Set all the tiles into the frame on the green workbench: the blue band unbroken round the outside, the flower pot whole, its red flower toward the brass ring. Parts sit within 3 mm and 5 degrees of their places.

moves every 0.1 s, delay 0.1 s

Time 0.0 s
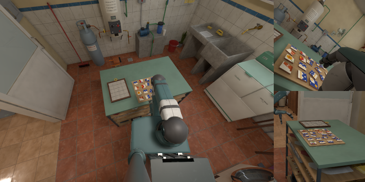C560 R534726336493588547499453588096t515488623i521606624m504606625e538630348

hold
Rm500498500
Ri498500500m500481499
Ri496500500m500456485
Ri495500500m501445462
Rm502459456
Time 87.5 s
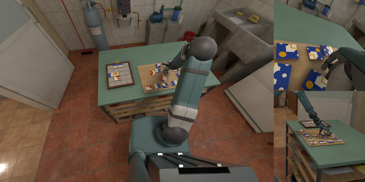C560 R573671413482598510549500587032t516514609i515580610m507544574e558553326

R501509499500501500500
R500510499
R500509500
R500506500
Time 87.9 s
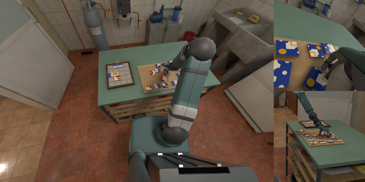C560 R574675413482598510550500587032t516514609i515580610m507544574e559555328

hold
hold
Rt500503498i501496498
Rt500509498i501491498m500500499
Rt501517496i503483495m500500497
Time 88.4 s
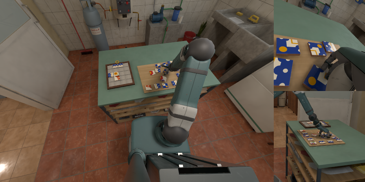C560 R574676413482598510550500587029t516516608i516577609m507544574e559555328

R500500500500500500500t501515498i502486497
Rt501515497i502486496m500500497
R500501500501503502500t501516496i502486495m500500497
R500502500503506504500i502485495m500500497
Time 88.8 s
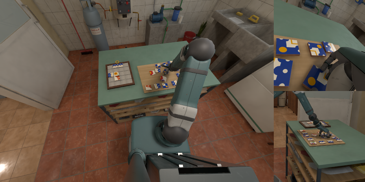C560 R574675413481598511551500586029t516517608i516577609m507544570e559555328

R501502499504509506500t501517495i502485494m500500497
R501502499505510507500
R501502499506511508500t501518495i502483494m500500497
R500502499506510508500
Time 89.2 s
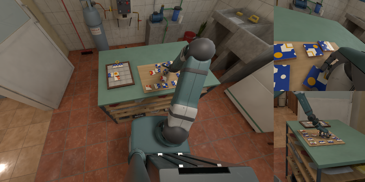C560 R574675413474594521562500578029t516517608i516577609m507544567e559555328

R500502499505509507500t502519494i503482493m500500497
R500502499504507505500m500501498
R501501499t501516495i502485494m500501498
R500499500501502501500t500511497i501489497
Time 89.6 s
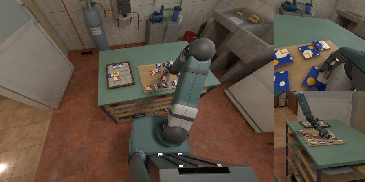C560 R574675413470591529569500572029t517517608i516577609m507545564e560555328

R500497500t500504499i501496499m500499500
R499496500t500500501i500500501m500499501
R500497500500500500500t500500501
hold
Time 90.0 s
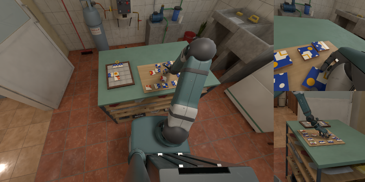C560 R574674413470591530570500572029t517517609i516577610m507544564e559555327

R500502500t500499500i500501500m500500502
R500504500m500499504
R500504500t499498500i499502500m500500506
R500502500m500500506
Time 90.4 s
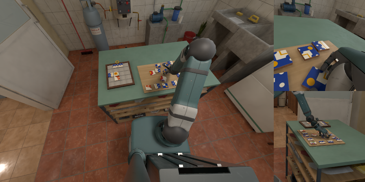C560 R574675413470591530570500572030t516516609i516578610m507543568e560555328

Ri500501500
Rt500503497i501496498m499500504
hold
Rt500502499i500501500
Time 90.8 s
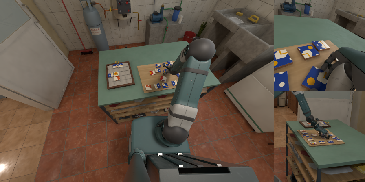C560 R574675413470591530570500572029t516516607i516577608m506544574e560555328

Rt500502501i500498500m500500499
Ri500497500
Rt500503499i500495498m500500498
Rt500504498
Ri501496498m500500498
Rt500505499
